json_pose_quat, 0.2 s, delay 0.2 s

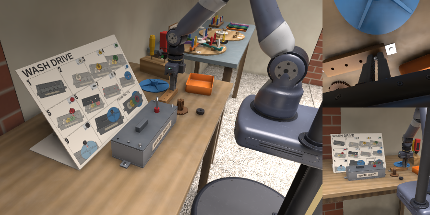R 476 -48 34, 0 0 -100, 0 -100 0, 8. Base. Camera 154 855 493, 33 -79 -51, -91 -41 4
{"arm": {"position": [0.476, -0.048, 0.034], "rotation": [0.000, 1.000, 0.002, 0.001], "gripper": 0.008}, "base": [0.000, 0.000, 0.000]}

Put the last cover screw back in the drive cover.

{"arm": {"position": [0.476, -0.047, 0.039], "rotation": [0.001, 1.000, 0.002, 0.001], "gripper": 0.000}}
